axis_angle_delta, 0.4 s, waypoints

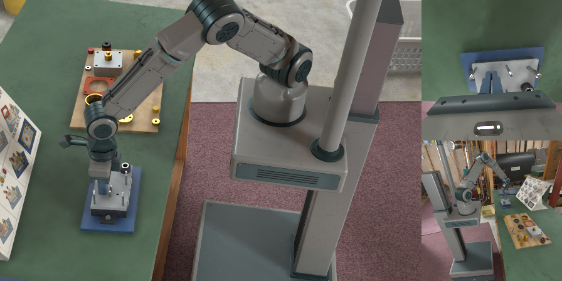R 478 332 70, 1 2 -100, 9 -100 -1, 3. Base. Camera 194 1416 1286, 2 -73 -68, -99 -10 8

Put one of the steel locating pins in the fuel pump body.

position: -0.3 -0.2 -1.9; rotation: -0.70 0.71 -0.07 0.6; gripper: 0.0
base: 0.0 0.0 0.0
